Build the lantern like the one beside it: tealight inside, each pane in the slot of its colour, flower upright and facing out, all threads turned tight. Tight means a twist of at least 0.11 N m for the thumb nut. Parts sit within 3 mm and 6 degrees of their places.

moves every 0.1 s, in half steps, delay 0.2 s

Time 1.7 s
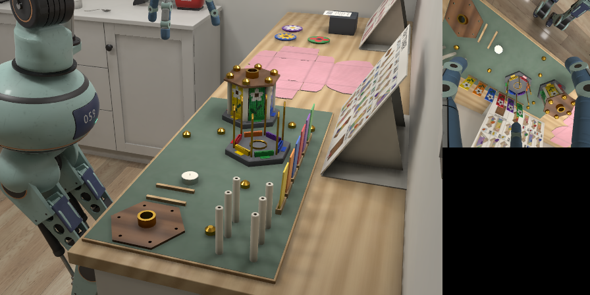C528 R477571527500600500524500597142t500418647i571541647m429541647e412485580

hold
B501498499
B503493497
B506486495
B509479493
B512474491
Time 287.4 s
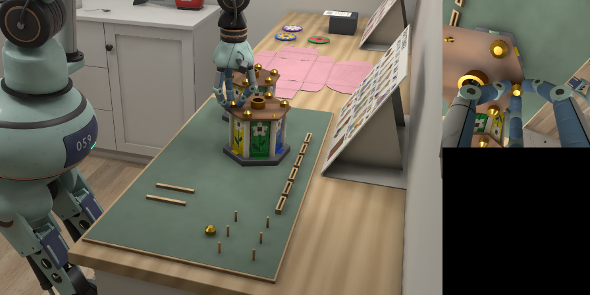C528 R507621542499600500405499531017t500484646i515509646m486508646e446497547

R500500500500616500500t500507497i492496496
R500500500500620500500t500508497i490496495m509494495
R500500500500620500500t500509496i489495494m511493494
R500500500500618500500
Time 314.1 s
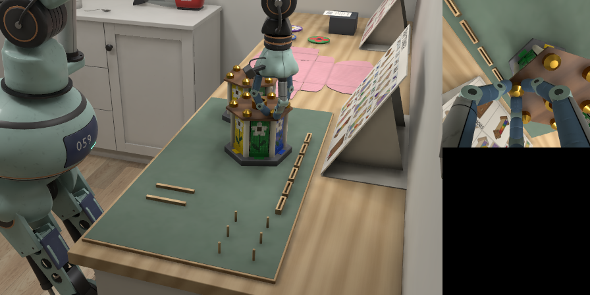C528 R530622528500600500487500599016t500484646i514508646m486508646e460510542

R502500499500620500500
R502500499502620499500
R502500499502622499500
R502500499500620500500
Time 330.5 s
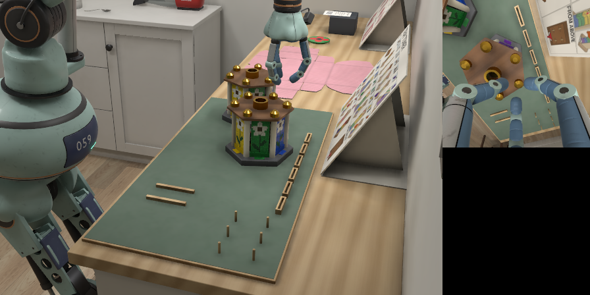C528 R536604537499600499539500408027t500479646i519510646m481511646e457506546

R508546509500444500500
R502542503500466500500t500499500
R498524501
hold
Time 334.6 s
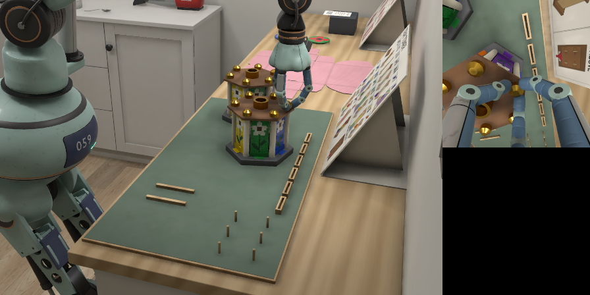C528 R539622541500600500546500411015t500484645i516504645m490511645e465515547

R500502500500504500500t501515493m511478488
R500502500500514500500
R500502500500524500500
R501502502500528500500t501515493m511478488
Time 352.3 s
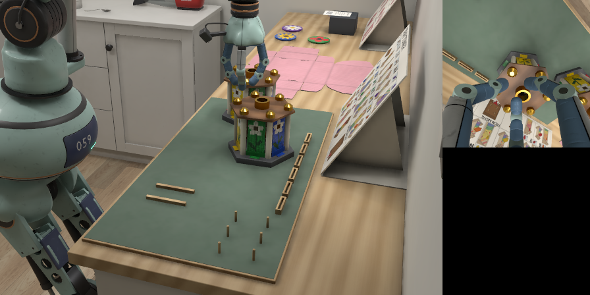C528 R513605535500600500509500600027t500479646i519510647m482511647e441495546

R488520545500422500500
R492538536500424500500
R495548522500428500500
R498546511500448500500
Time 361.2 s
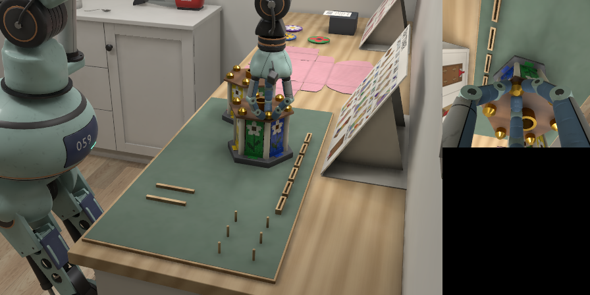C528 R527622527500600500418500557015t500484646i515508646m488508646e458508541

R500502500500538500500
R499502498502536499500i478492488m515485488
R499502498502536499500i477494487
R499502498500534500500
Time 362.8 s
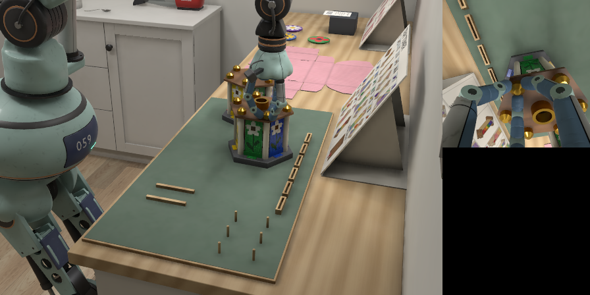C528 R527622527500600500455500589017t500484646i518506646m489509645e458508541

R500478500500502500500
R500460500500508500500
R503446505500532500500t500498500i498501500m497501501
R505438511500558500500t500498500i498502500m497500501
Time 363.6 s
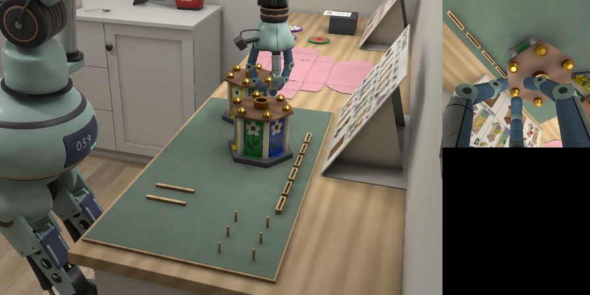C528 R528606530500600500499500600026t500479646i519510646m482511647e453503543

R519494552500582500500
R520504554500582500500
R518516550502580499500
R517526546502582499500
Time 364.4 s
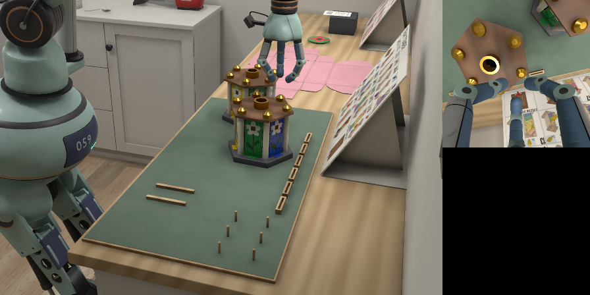C528 R536609550500600499593501537027t500478646i519511646m481511647e457506551

R498524501502510499500
R499508498
hold
hold
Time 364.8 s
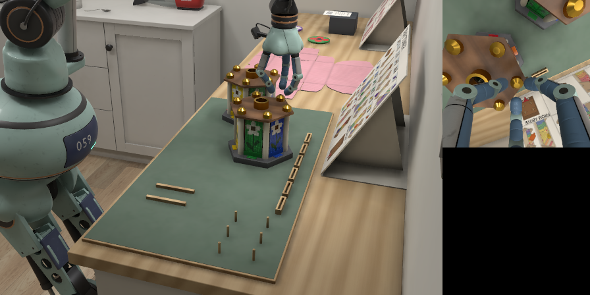C528 R536616551500600500598500519027t500478646i519511646m481511647e461510552

R501512502
R503524501
R503528501
R500522500
R497514499
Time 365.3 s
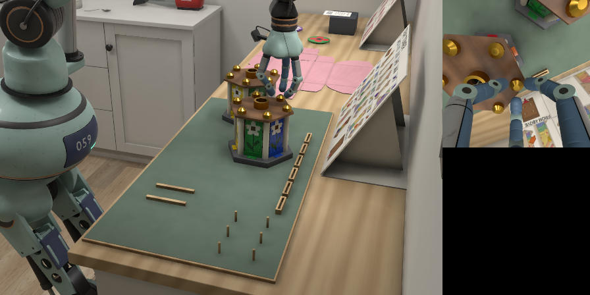C528 R536619551500600500598500520027t500478646i519511646m481511647e462511552

hold
hold
Rt500504500i496498500m504498500
hold
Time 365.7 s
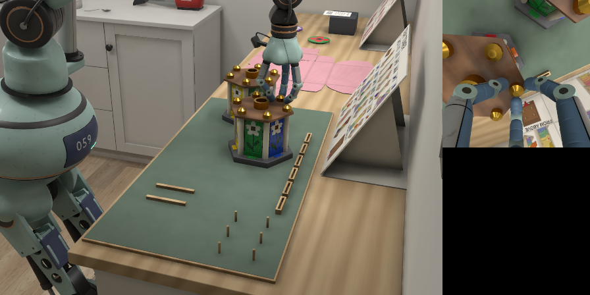C528 R536622551500600500598500520027t500478646i519511646m482511646e463512552

Rt500505500i496498500m504498500
Rt500504500i496498500m504497500
Rt500499500i499500500m502499500
Rt500506497i492495496m508495496
Rt500512494i484491491m515491491
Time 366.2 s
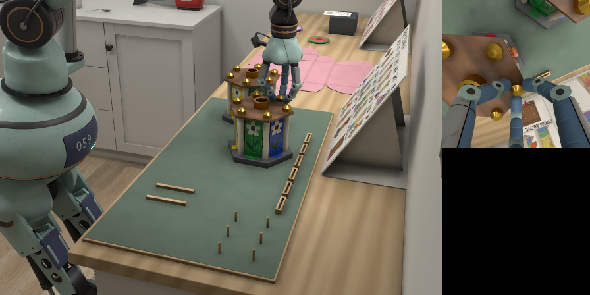C528 R536622551500600500598500520019t500483647i516509647m485509647e463512552

Rt500517491i478487486m521488486
hold
R502500499
hold
Rm520490487
hold
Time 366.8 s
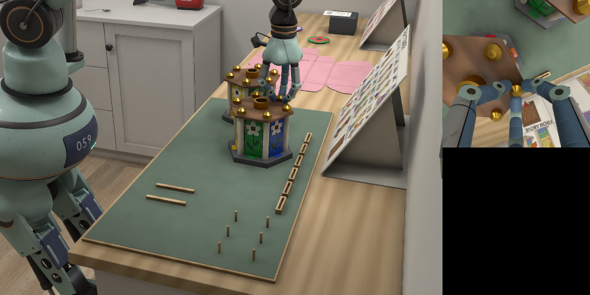C528 R536622551500600500598500520016t500484646i515508646m486507646e463512552

R500500500498502501500
R500502500498516501500
R500502500498528501500
R500502500498534501500
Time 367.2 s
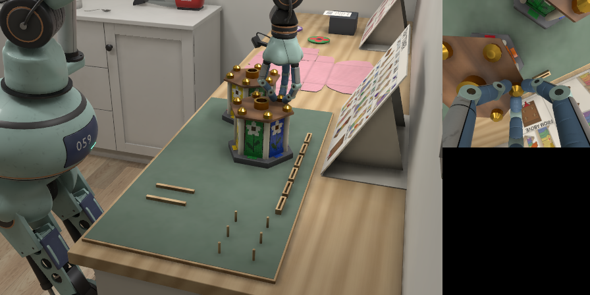C528 R536622551500600500599500517016t500484646i515508646m486508646e463512552

R500502500498536501500
R500502500497538499500i477491487m519488488
R500502500497538499500
R500502500498536501500i475495487m517486488
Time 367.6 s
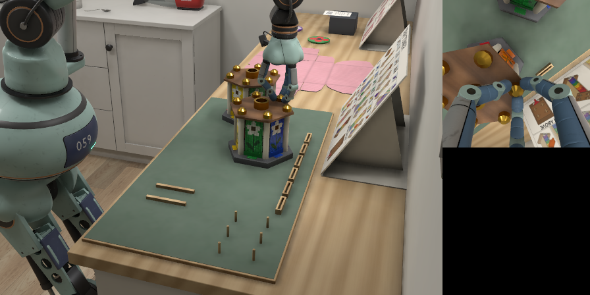C528 R537622551500600500600500492017t500484646i517505646m488510646e463512552

R500502500498534501500
R500502500498522501500t500515492i474498486m516483487
Ri473499487m515481488
Ri472500487
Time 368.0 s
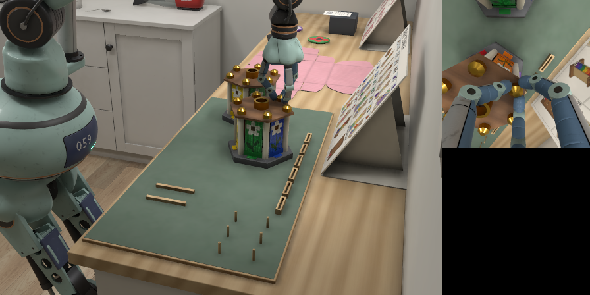C528 R537622551500600500595500468017t500485646i518502646m489512646e463512552

R500502500500502500500i472501486m514480487
hold
Ri475501488m514478488
R500502500498502501500
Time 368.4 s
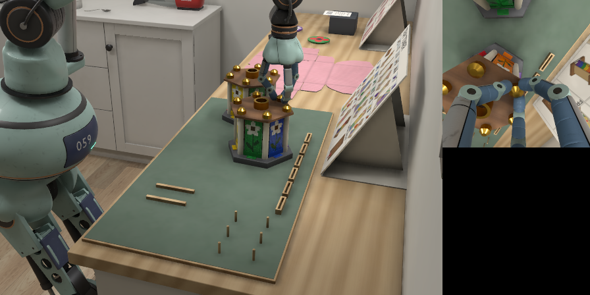C528 R537622551500600500594500466015t500485645i514504645m489512645e463512552

R500502500500512500500m513477488
R500502500500524500500
R500502500500528500500
R500502500500528500500t501515493m513476487
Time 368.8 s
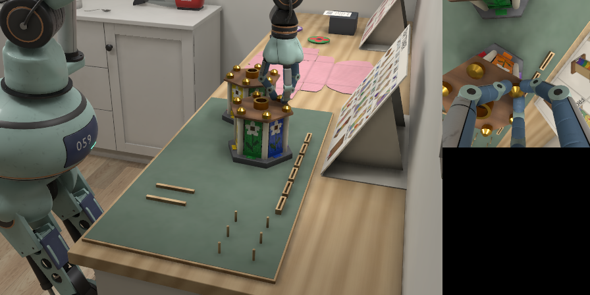C528 R537622551500600500592500461015t500485645i513507645m488512645e463512552

R500502500500518500500
hold
Ri476499488m512475487
hold
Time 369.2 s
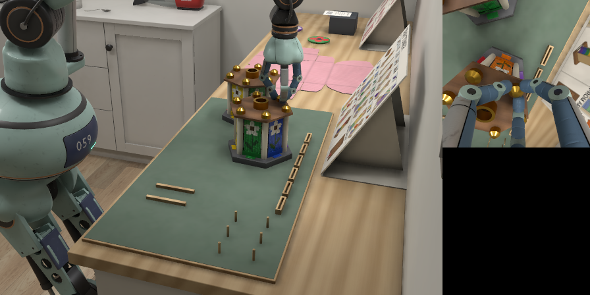C528 R537622551500600499585500448015t500485646i513507645m488511646e463512552

Rt501511494i484495491m512482490
R499498503t500504498i495497497m504494497
R499496503t500499500i503498500m500501500
Rt500498500i505499500m497502500
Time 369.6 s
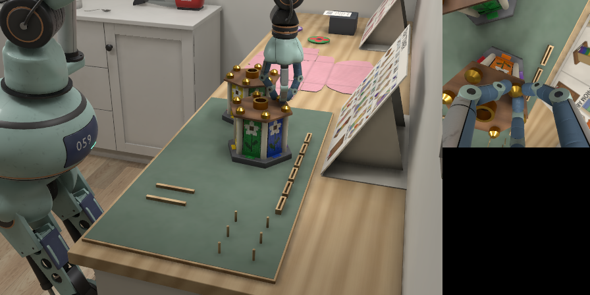C528 R537622551499600499585500448015t500484646i510511645m488510646e463513552

R500492500t500497500i504499500m497502500
R500474500i503498500
R499452498t500495500i506502500m495502500
R490424499t500483500i516509500m484507500
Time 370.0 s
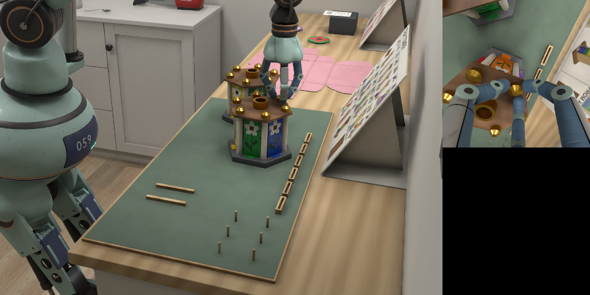C528 R537621551500600499585500447022t500481646i515510646m485513646e463512552

R477406498i516509501m484506501
R448416493t500489501
R420440486t500496500m494501500
R401458482t500498500
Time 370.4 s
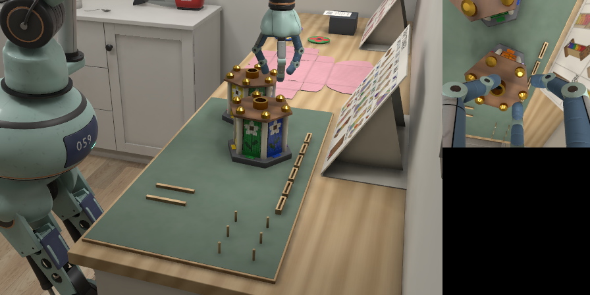C528 R533604551500600499585499447053t500465646i530517646m471519647e456505552

R393474480i501501500
R393480480
R402482484
R422486488
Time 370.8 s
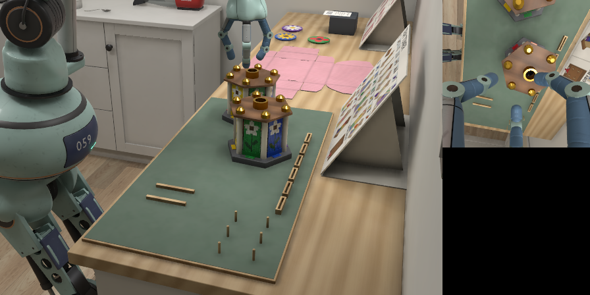C528 R512596547501600499585499447059t500462646i533519647m467519646e437492551

R447492491
R475498494
hold
R500500500
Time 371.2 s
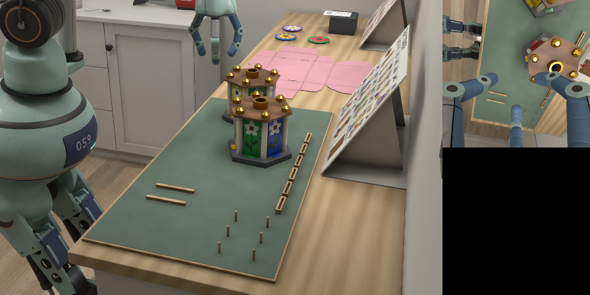C528 R497593545500600499585499447060t500462646i533519647m467519646e423486550

hold
hold
hold
hold
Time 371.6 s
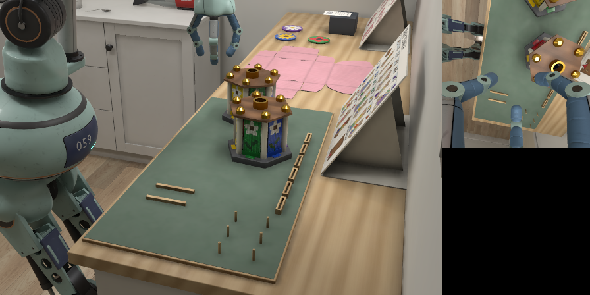C528 R497593545500600499585500447060t500462646i533519647m467519646e422485550

hold
hold
hold
hold
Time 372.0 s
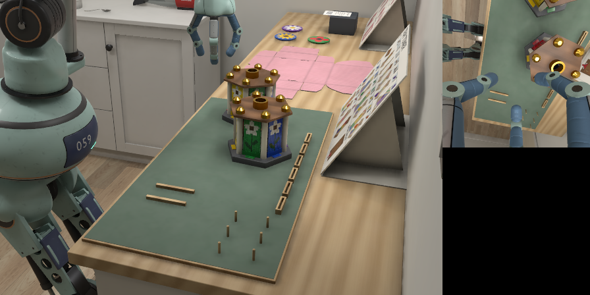C528 R497593545500600499585500447060t500462646i533519647m467519646e422485550

hold
hold
hold
hold
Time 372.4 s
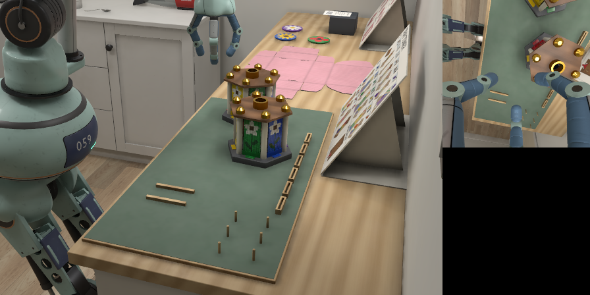C528 R497593545500600499585500447060t500462646i533519647m467519646e422485550

done
